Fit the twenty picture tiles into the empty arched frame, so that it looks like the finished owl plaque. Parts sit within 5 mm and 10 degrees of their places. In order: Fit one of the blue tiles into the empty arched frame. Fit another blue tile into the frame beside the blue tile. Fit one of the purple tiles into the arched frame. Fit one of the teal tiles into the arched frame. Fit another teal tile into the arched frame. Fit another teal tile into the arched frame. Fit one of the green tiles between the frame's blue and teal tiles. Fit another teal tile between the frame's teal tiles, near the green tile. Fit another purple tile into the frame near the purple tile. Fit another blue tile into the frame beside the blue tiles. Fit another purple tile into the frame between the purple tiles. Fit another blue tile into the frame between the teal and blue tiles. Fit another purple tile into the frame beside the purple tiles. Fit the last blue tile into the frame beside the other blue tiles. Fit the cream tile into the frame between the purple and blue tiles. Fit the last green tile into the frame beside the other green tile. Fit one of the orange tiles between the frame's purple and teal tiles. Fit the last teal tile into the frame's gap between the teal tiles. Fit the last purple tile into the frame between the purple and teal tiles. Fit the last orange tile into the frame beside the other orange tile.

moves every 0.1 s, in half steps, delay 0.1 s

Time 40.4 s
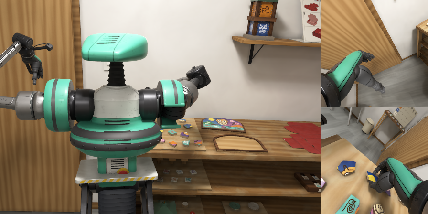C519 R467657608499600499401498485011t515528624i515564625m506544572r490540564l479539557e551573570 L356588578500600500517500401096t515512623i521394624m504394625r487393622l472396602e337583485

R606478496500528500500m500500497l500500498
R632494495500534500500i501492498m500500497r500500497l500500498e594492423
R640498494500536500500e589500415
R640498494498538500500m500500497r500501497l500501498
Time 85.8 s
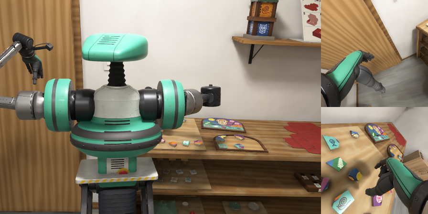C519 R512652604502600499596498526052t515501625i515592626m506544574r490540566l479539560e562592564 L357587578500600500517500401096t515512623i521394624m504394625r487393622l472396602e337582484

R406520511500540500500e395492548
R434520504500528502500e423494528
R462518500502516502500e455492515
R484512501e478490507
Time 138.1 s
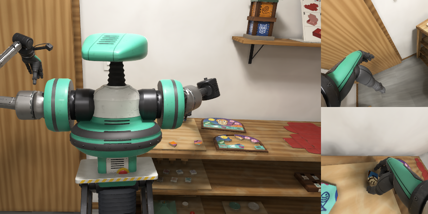C519 R544662657501600501565499576037t515512625i515583626m506544574r490540566l479539560e563586564 L356588578500600500517500401096t515512623i521394624m504394625r487393622l472396602e337582484

R500500498t500509500i500489500
Rt500509499i500488499
Rt500509499i500492499
Rt501501499l500500499
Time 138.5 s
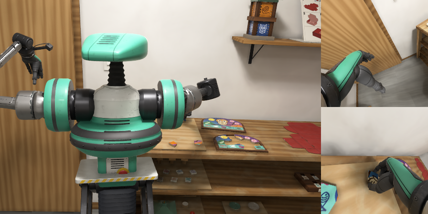C519 R544663657501600501565499576023t515520625i515573626m506544574r490540566l479539560e563586564 L356587578500600500517500401096t515512623i521394624m504394625r487393622l472396602e337582484

R500496500t501505499i501491498m500500498r500501498l500501498
R500482500t501507499i501489498m500500497r500500497l501500497
R502466498t500509498m500500497r500500497l501501497
R508450492500492500500t500510498m500500497r500500497
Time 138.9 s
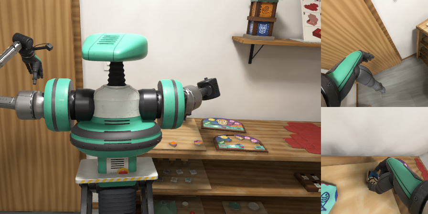C519 R544661657501600501565499576023t515519624i515570625m506544572r490540564l479539558e563585564 L356588578500600500517500401096t515512623i521394624m504394625r487393622l472396602e337582484

R519444481500480502500m500500497r500500497l501500498
R540458458498458502500m500500497r500500497l500500498
R561478436498438500500
R574494422500426500500t500508499m500500497r500500497l500500498
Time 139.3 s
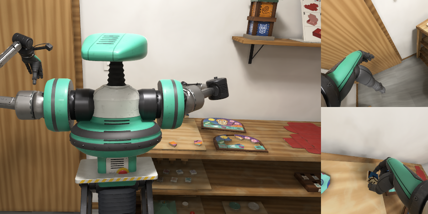C519 R550652651501600500549499587023t515520624i515571626m507544568r490540560l479540555e572582557 L356588578500600500517500401096t515512623i521394624m504394625r487393622l472396602e337582484

R577498417500420502500
R574500420498422502500m500500497r500501498l500501498
R568500426500428502500t501510499m500501497l500501498
R566500430500432502500
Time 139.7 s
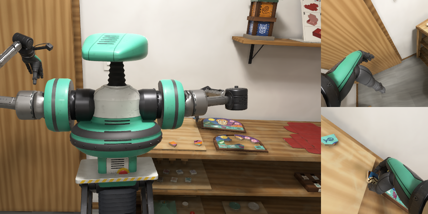C519 R565651635500600500497500600023t514519624i515570626m507544565r491540558l479540553e587586533 L356587578500600500517500401096t515512623i521394624m504394625r487393622l472396602e337582484

R568502432498432500500r499501499l500501499
R570500430498430500500
R572500424500424502500t500508498r499501499
R576500420500418504500e501508486
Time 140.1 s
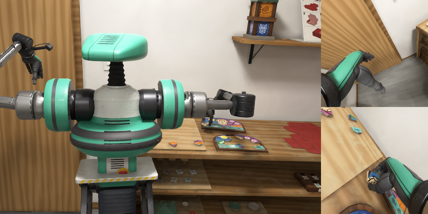C519 R579651620500600500450500587023t515519624i515571626m507545563r490542557l478541551e591588520 L356587578500600500517500401096t515512623i521394624m504394625r487393622l472396602e337582484

R577500417500416504500e496506504
R577502417498416502500t501510499r500501499
R577502417498416502500
R575510418498418502500
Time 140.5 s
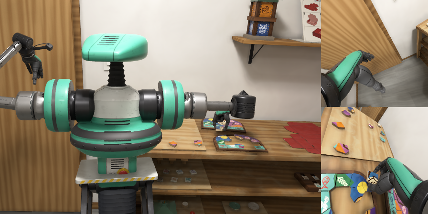C519 R594651604498600501411498545023t514519624i515571626m507545563r490542556l478542551e591589519 L356587578500600500517500401096t515512623i521394624m504394625r487393622l472396602e337583485

R572516424498424500500
R560520434498434500500t500509498
R543520451498452500500
R526518470498470500500
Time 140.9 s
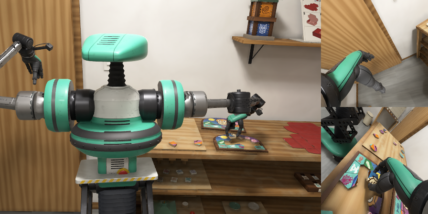C519 R608655589496600501400496496023t515519624i515571626m507545563r490543556l478542551e589588527 L356587578500600500517500401096t515512623i521394624m504394625r487393622l472396602e337583485

R513512485498486500500
R506508494
hold
R500502500
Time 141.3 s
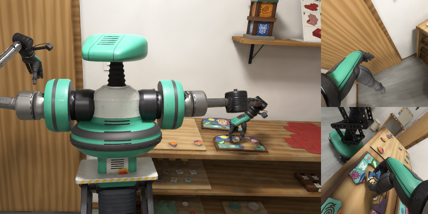C519 R610657587496600500401496487023t514519624i515571626m507545563r490543556l478542551e588589531 L356587578500600500517500401096t515512623i521394624m504394625r487393622l472396602e337583485

hold
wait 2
R498502500500498500500
R498508500502496502500
R498520500
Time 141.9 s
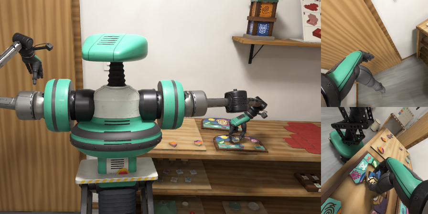C519 R610658587496600500401496487023t514519624i515571626m507545563r490543556l478542551e588589532 L356587578500600500517500401096t515512623i521394624m504394625r487393622l472396602e337583485

R500528500
R500520500
hold
hold
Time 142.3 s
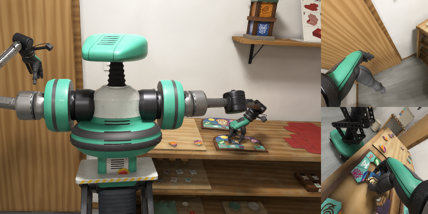C519 R610662587495600501401495486023t514519624i515571626m507545563r490543556l478542551e587590534 L356588578500600500517500401096t515512623i521394624m504394625r487393622l472396602e337583485

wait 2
R500500500t500507500i501493499
R500502500t500502500i500498500
Rt500499500i500501500
Ri500501500
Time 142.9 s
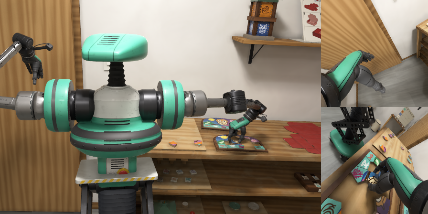C519 R610662587495600501401495486024t514519624i515571626m507545563r490543556l478542551e587590534 L356587578500600500517500401096t515512623i521394624m504394625r487393622l472396602e337583485

R500498498t500498500i500502500
R500494500t500498500i500502500
R500480500t500495500i500507500m500500502r500499501l500499501
R496466500t501490500i501512500m500499506r500497503l500499504
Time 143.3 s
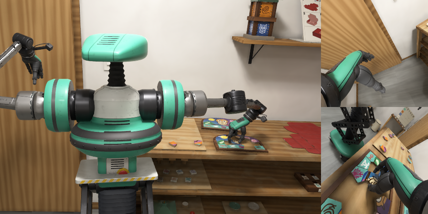C519 R610662587495600501401496486027t514517624i514573626m507545563r490543556l478542551e587590534 L356587578500600500517500401096t515512623i521394624m504394625r487393622l472396602e337583485

R486454499500498500500t501486500i501515500r500498506l500499503
R468450498500496500500t501491500m500500506l501499505
R430462496500492500500m500500506r500500503l501499504
R393480494500486500500r500500502l501499504
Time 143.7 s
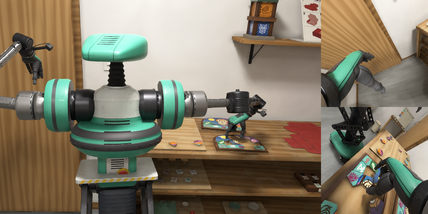C519 R607654587496600501401496484047t515504624i515589626m507544569r490540561l478540555e589588528 L356587578500600500517500401096t515512623i521394624m504394625r487393622l472396602e337583485

R369494493500482500500r500500502
R361498494500482500500r500500502
R359500494500482502500r500500502l500500501
R359500492500482502500r500500502
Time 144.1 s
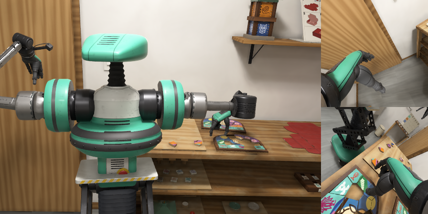C519 R583651585497600500404497473048t515503624i515590626m507544574r490540564l479539559e592589516 L356587578500600500517500401096t515512623i521394624m504394625r487393622l472396602e337583485

R357502492500480502500
R357502492498480502500
R357502492498482502500
R357502492500482502500
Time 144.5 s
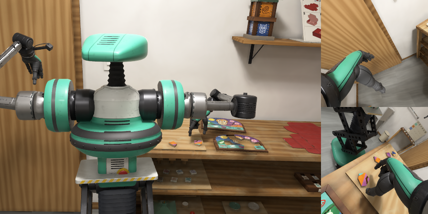C519 R554651583498600500408498460048t515503624i515590626m507544574r490540566l478539560e591588518 L356587578500600500517500401096t515512623i521394624m504394625r487393622l472396602e337583485

R357502492500482502500
R357502492500480500500e480490575
R357506492498480500500e469484588
R361508492498482502500e457484595
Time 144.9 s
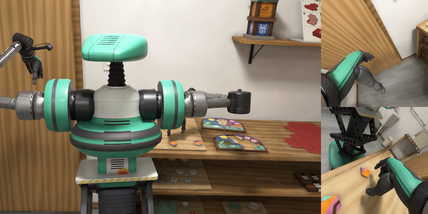C519 R526651582498600499414498449048t515503624i515590626m507544574r490540566l478539560e588587529 L356587578500600500517500401096t515512623i521394624m504394625r487393622l472396602e337583485

R369518491498484502500e451488593
R383522493500486502500e447492585
R414524495500488502500
R444518497500492502500
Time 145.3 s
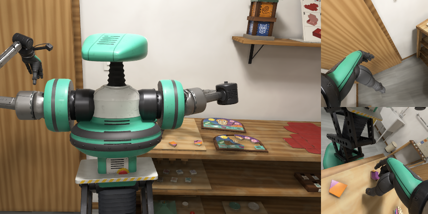C519 R500654580499600499421498439048t515503624i515590626m507544574r490540566l478539560e579585548 L356588578500600500517500401096t515512623i521394624m504394625r487393622l472396602e337583484

R472516498
R490512499
hold
hold
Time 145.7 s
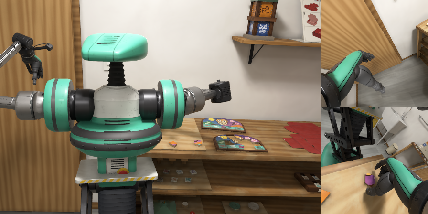C519 R492657579499600499423498436048t515504624i515590626m507544574r490540566l478539560e574585554 L356587578500600500517500401096t515512623i521394624m504394625r487393622l472396602e337582484

hold
R500500500
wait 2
R502516502t500506500i500496499
R502528504500502500500t500512500i500491499
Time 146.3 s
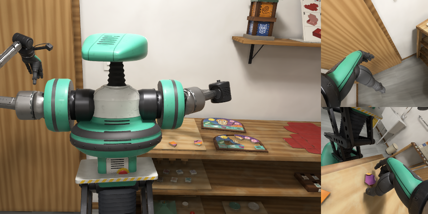C519 R492658580498600499423498436048t515504624i515590626m507544574r490540566l478539560e574585554 L356587578500600500517500401096t515512623i521394624m504394625r487393622l472396602e337582484

R502526504t500512500i500489500
Rt500511500i500487500
R500502500t500509500i500488500
Rt500509500i500489500
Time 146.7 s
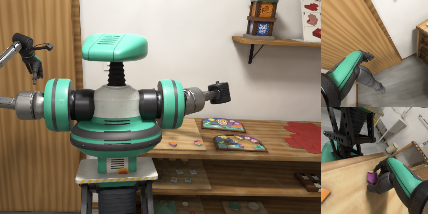C519 R492662580498600498423498437027t515517624i515575625m507544574r490540566l478539560e574587555 L356588578500600500517500401096t515512623i521394624m504394625r487393622l472396602e337582484

Rt500504500i500499500
R500496500t500501499i500497499
R500484500t501505498i501493498m500500497r500500497l501500497
R502468500i501491499
R512452501500504500500t501508499i501491499m500500497r500500497
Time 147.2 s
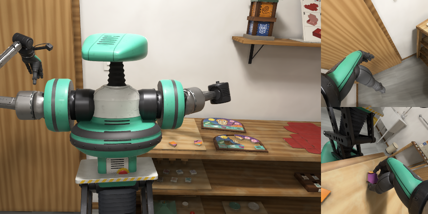C519 R492661580498600498423498437024t515519624i515572625m507544573r490540565l478539559e574587554 L356588578500600500517500401096t515512623i521394624m504394625r487393622l472396602e337582484

R530448502500512500500m500500497r500500497l501501497
R564460506500524500500t500509499m500500497
R599480508500536500500m500500497r500500497
R621492511500544498500m500500497r500501497l500500498
